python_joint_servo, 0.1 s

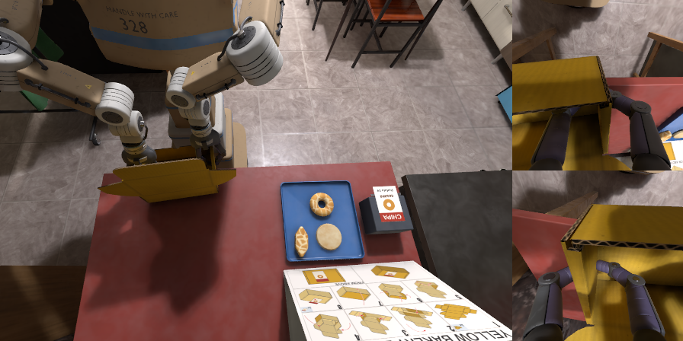R joints 94 -2 -120 89 -64 -13 85, 426 -97 34, 30 -7 -95, -10 99 -11, 3, tips 0 -17 144, 0 3 141. L joints 97 -2 -123 103 -65 -16 110, 371 113 32, 28 9 -96, -11 99 7, 3, tips 0 13 146, 0 -7 146. Torso joints 568. Base. Camera 713 211 800, -37 6 -93, 5 100 5
right.servo_j([1.648, -0.036, -2.101, 1.548, -1.121, -0.225, 1.479])
right.gripper.move(0.003)
right.move_thumb(0.000, -0.017, 0.144)
right.move_index(0.000, 0.003, 0.141)
left.servo_j([1.695, -0.040, -2.151, 1.806, -1.140, -0.272, 1.927])
left.gripper.move(0.003)
left.move_thumb(0.000, 0.013, 0.146)
left.move_index(0.000, -0.007, 0.146)
torso.move(0.568)
base.move(0.000, 0.000, 0.000)

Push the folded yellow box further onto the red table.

right.servo_j([1.650, -0.010, -2.095, 1.570, -1.107, -0.228, 1.473])
right.gripper.move(0.000)
right.move_thumb(0.000, 0.005, 0.134)
right.move_index(0.000, -0.019, 0.128)
left.servo_j([1.695, -0.042, -2.151, 1.803, -1.140, -0.271, 1.925])
left.gripper.move(0.000)
left.move_thumb(0.000, -0.012, 0.132)
left.move_index(0.000, 0.026, 0.124)
